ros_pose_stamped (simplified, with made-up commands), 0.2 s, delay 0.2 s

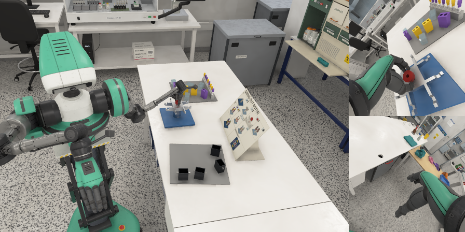R 556 -44 454, 0 0 -100, 100 0 0, 96, tips 15 -12 123, 21 106 124, 4 106 125, -13 107 122, -28 104 102. L -187 698 144, -1 -1 -100, 96 -28 0, 39, tips 15 -20 124, 24 -74 125, 7 -74 125, -10 -40 66, -22 -39 60. Base. Camera 1168 -127 1245, -68 40 -61, 48 88 5
right_pose: {position: {x: 0.5561, y: -0.0438, z: 0.4544}, orientation: {x: 0.707, y: 0.707, z: 0.001, w: 0.001}}
right_gripper: {position: 0.0960}
right_thumb: {thumb_x: 0.0149, thumb_y: -0.0120, thumb_z: 0.1231}
right_index: {index_x: 0.0211, index_y: 0.1056, index_z: 0.1242}
right_middle: {middle_x: 0.0039, middle_y: 0.1063, middle_z: 0.1253}
right_ring: {ring_x: -0.0125, ring_y: 0.1067, ring_z: 0.1216}
right_little: {little_x: -0.0282, little_y: 0.1043, little_z: 0.1022}
left_pose: {position: {x: -0.1873, y: 0.6978, z: 0.1437}, orientation: {x: 0.799, y: 0.602, z: -0.004, w: 0.000}}
left_gripper: {position: 0.0388}
left_thumb: {thumb_x: 0.0151, thumb_y: -0.0200, thumb_z: 0.1241}
left_index: {index_x: 0.0238, index_y: -0.0740, index_z: 0.1250}
left_middle: {middle_x: 0.0065, middle_y: -0.0736, middle_z: 0.1251}
left_ring: {ring_x: -0.0097, ring_y: -0.0401, ring_z: 0.0662}
left_little: {little_x: -0.0216, little_y: -0.0389, little_z: 0.0597}
base: {forward: 0.0000, left: 0.0000, turn_left: 0.000}

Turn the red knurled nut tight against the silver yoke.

right_pose: {position: {x: 0.5562, y: -0.0435, z: 0.4543}, orientation: {x: 0.707, y: 0.707, z: 0.001, w: 0.001}}
left_pose: {position: {x: -0.1882, y: 0.6997, z: 0.1432}, orientation: {x: 0.853, y: 0.521, z: -0.005, w: 0.003}}
left_gripper: {position: 0.0321}
left_thumb: {thumb_x: 0.0150, thumb_y: -0.0251, thumb_z: 0.1237}
left_index: {index_x: 0.0238, index_y: -0.0700, index_z: 0.1250}
left_middle: {middle_x: 0.0065, middle_y: -0.0688, middle_z: 0.1251}
left_little: {little_x: -0.0215, little_y: -0.0388, little_z: 0.0597}
base: {forward: 0.0000, left: 0.0001, turn_left: 0.000}
